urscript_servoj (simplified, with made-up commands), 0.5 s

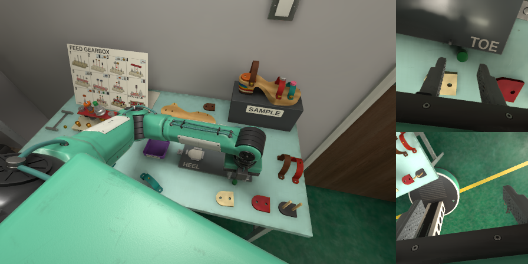R joints 147 61 -120 97 -62 108 -146, 495 -415 521, 0 0 -100, 0 -100 0, 110. L joints 52 24 -77 116 57 -101 101, 422 34 58, 0 0 -100, 28 -96 0, 44. Torso joints 676. Base. Head 27 52. Camera 122 32 660, 55 28 -79, 46 -89 0
right: servoj([2.5705, 1.0659, -2.0931, 1.6982, -1.0770, 1.8889, -2.5538])
right: rq_move(0)
left: servoj([0.9062, 0.4222, -1.3414, 2.0234, 0.9876, -1.7606, 1.7605])
left: rq_move(152)
set_torso([0.676])
set_base([0.000, 0.000, 0.0000])
set_head([0.4730, 0.9070])

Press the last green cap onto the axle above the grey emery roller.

left: servoj([0.8596, 0.4308, -1.3743, 1.9814, 0.9226, -1.6940, 1.7291])
left: rq_move(187)
set_base([0.000, 0.000, 0.0003])
set_head([0.4717, 0.9071])
